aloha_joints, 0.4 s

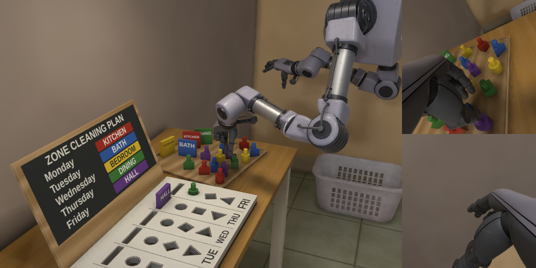R joints -13 18 128 155 49 -160, 482 -303 211, 52 -44 -73, 82 1 57, 96, tips 15 -12 123, 26 105 124, 5 106 125, -16 106 122, -40 102 103. L joints -14 33 119 56 -71 -39, 371 302 100, 0 -1 -100, -60 80 -1, 25, tips 15 -26 125, 22 -67 125, 5 -66 125, -11 -40 66, -27 -38 59. Torso joints 569. Base. Camera -326 1542 745, 51 -77 -38, -83 -55 0
[-0.242, 0.582, 2.085, 0.982, -1.245, -0.674, 0.27, 0.015, -0.026, 0.125, 0.022, -0.067, 0.125, 0.005, -0.066, 0.125, -0.011, -0.040, 0.066, -0.027, -0.038, 0.059, -0.233, 0.320, 2.239, 2.703, 0.860, -2.800, 1.00, 0.015, -0.012, 0.123, 0.026, 0.105, 0.124, 0.005, 0.106, 0.125, -0.016, 0.106, 0.122, -0.040, 0.102, 0.103, 0.569, 0.000, 0.000, 0.000]

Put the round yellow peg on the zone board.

[-0.161, 0.153, 2.125, 0.673, -1.548, -0.837, 0.27, 0.015, -0.026, 0.124, 0.022, -0.067, 0.125, 0.005, -0.067, 0.125, -0.011, -0.040, 0.066, -0.027, -0.038, 0.059, -0.234, 0.320, 2.239, 2.705, 0.859, -2.799, 1.00, 0.015, -0.012, 0.123, 0.026, 0.105, 0.124, 0.005, 0.106, 0.125, -0.016, 0.106, 0.122, -0.040, 0.102, 0.103, 0.569, 0.000, 0.000, 0.000]
